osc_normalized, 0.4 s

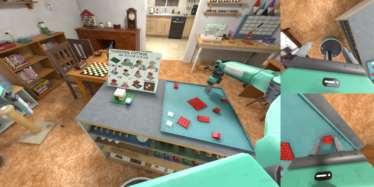R 628 -697 25, 1 0 -100, 44 -90 0, 46. L 416 378 265, -1 0 -100, 39 -92 0, 110. Base. Camera 136 -19 561, 71 -16 -68, -22 -98 0

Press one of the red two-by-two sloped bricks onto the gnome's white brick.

[0.002, 0.002, -0.003, 0.000, 0.000, 0.000, 0.90, 0.000, 0.000, 0.000, 0.000, 0.000, 0.000, -1.00, 0.000, 0.000, 0.000]
